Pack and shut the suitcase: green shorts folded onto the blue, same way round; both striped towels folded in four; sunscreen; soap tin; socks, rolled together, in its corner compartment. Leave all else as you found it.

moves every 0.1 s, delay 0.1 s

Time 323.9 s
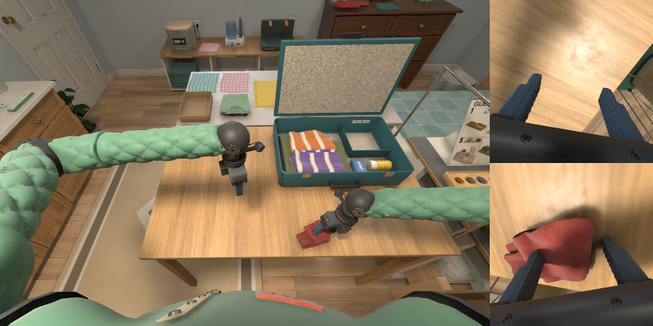C552 R570703319473596494594527519072e677579282 L488653341500600500527500404071e360609331 E500552

hold
hold
hold
R498502500500500500494
R496503500
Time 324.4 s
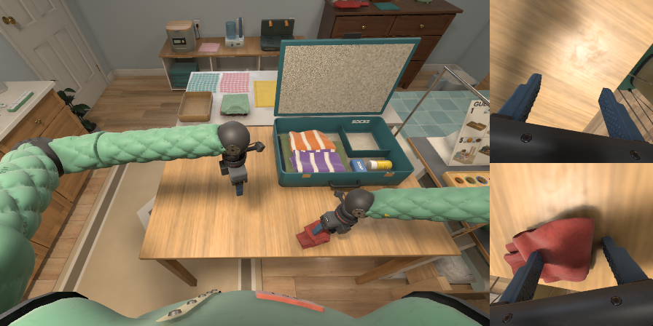C552 R570703318473596494594527519072e676579282 L489653341500600500527500404071e360609331 E500552

R495503499500499500493
R495502500500499500493
R495502500500500500500
R495501500500500499493
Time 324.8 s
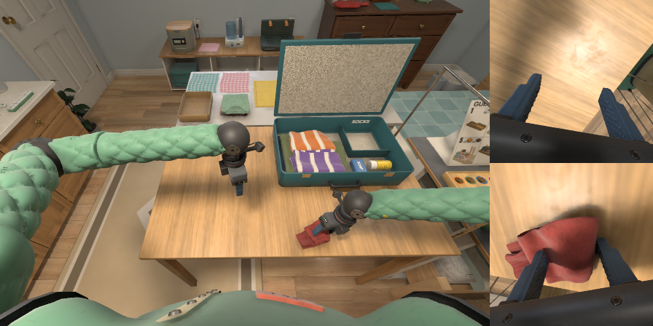C552 R568703318474596495594527519059e676580283 L488653341500600500527500404071e360609331 E500552

R495501500
R495501500500500500493
R495501500
R496501500500500500493
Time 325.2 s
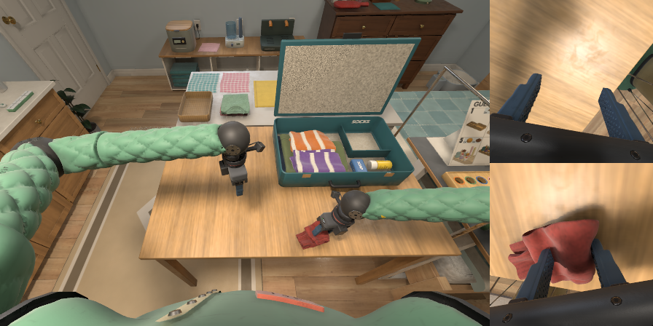C552 R567703318474596495595526519046e676581284 L489653341500600500527500404071e361609331 E500552

R496501500
R495502500500500499493
R495502500
R496501501500500499493
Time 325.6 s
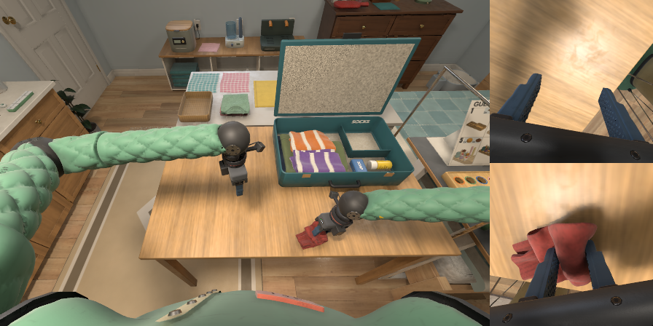C552 R565703317475597495595526520032e675582285 L489653341500600500527500404071e360609332 E500552

R496501500
R496502500500500500493
R496502500
R496502500499500499493
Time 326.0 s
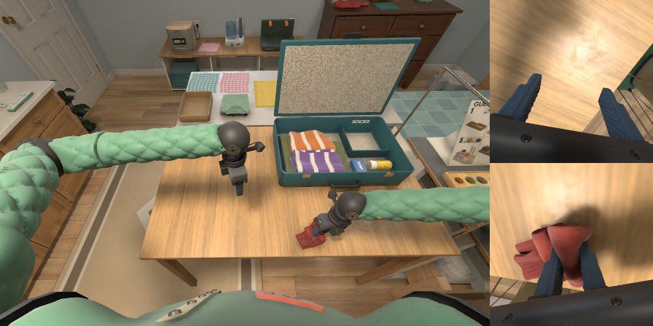C552 R564703317475597495595525519020e674582286 L489653341500600500527500404071e361609332 E500552

R495502500
R496502501500500499494
hold
R498502500
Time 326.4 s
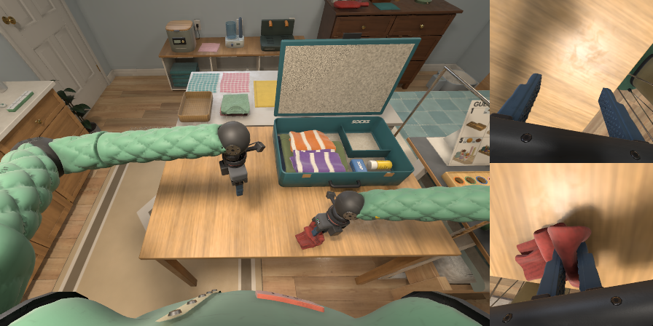C552 R563703317476597495595524519015e674583287 L489653341500600500527500404071e361609332 E500552

hold
R498502501500500500494
R498502501500500500504
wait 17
R499501500500500496500
R499500500501500493500
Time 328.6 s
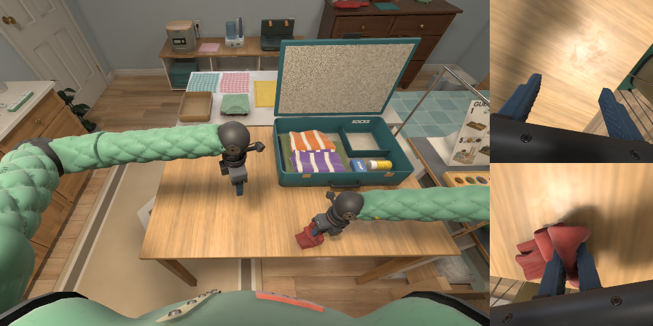C552 R563703317476597495595524520014e674583287 L489653341500600500527500404071e361609332 E500552

R498498501502500491500
R498497501502499490500
R498497500502499490500
R498496500502500489500
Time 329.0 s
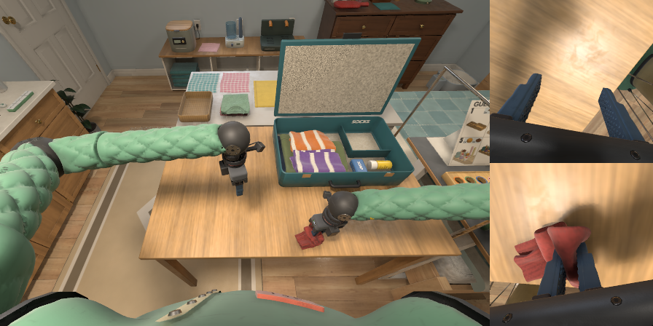C552 R563702317488599498597512521014e671585291 L489653341500600500527500404071e361609332 E500552

R497495500502500488504
R497494500502499488500e493501512
R496493500502498488500
R494491500503498488500
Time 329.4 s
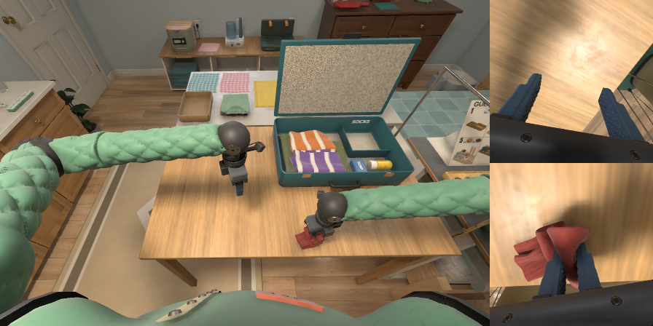C552 R562699316505600501598494521013e666588298 L489653341500600500527500404071e361609332 E500552

R491490499503498487500
R489491499503499487500
R488494499503498487500
R488497498503498487504
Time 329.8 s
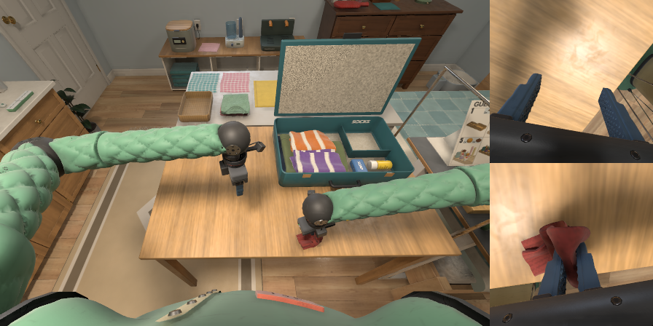C552 R559694316523597506594476523013e658592309 L489653341500600500527500404071e361609332 E500552

R489500498503498487500
R489502498503497487500
R490502498503497488500
R490502498503498488500
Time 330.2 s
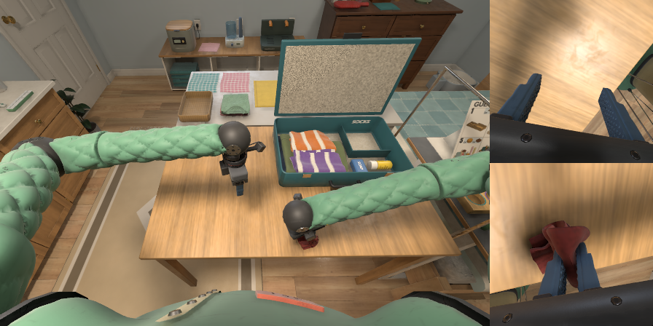C552 R555694314541590512587457525013e646599320 L489653341500600500527500404071e362609332 E500552

R490504499503498489500
R490505499503498490500
R491507498503498491500e477503517
R492509498502498491500e473497522
